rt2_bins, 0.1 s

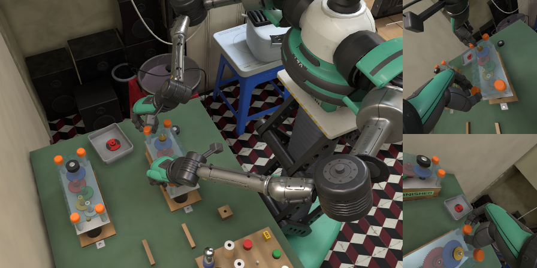R 494 -167 143, 1 0 -100, 60 -80 1, 19, tips 10 27 125, 24 62 126, 5 60 125, -10 40 66, -21 39 59. L 504 45 141, 4 0 -100, -33 94 -1, 12, tips 33 -35 122, 19 -70 127, 6 -54 122, -10 -43 56, -22 -42 51. Base. Camera 664 627 1085, -26 -58 -77, -91 41 0

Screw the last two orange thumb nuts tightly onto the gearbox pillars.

0 128 128 128 129 128 130 163 129 127 128 128 131 128 128 132 128 128 128 128 128 128 128 128 128 128 128 128 128 254 128 128 128 128 128 128 128 128 128 128 128 128 128 128 128 128 128 128
